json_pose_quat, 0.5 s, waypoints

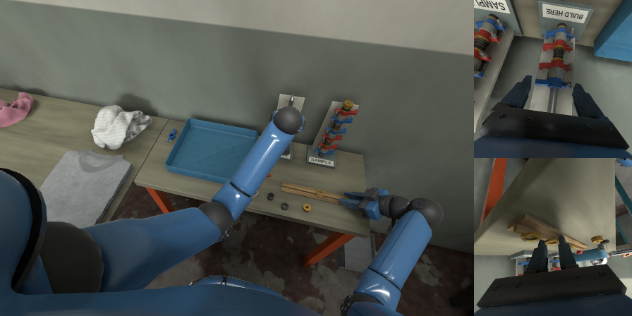R 514 -279 27, 36 61 -71, -86 51 0, 24. L 689 -25 174, 70 -4 -71, 6 100 0, 81. Base. Camera 100 17 756, 56 13 -82, 23 -97 0
{"right": {"position": [0.514, -0.279, 0.027], "rotation": [0.332, -0.459, 0.803, 0.188], "gripper": 0.024}, "left": {"position": [0.689, -0.025, 0.174], "rotation": [0.382, 0.030, 0.924, -0.011], "gripper": 0.081}, "base": [0.000, 0.000, 0.000]}

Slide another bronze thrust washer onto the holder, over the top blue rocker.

{"right": {"position": [0.516, -0.275, 0.055], "rotation": [0.334, -0.456, 0.803, 0.190], "gripper": 0.014}, "left": {"position": [0.690, -0.025, 0.174], "rotation": [0.382, 0.033, 0.924, -0.012]}}
